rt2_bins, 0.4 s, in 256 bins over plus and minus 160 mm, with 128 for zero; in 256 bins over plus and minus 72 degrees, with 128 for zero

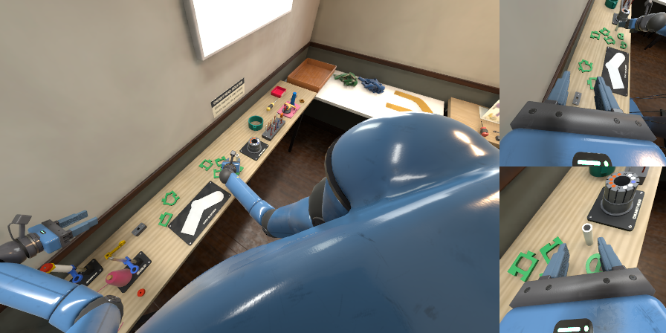R 629 -285 88, 65 -49 -58, -61 -80 0, 55. L 567 348 289, 41 -71 -57, -87 -50 0, 47. Base. Camera 89 -39 895, 46 -31 -83, -56 -83 0

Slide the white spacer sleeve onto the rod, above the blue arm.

0 140 112 114 127 127 127 107 128 128 128 128 128 128 128 128 128 128
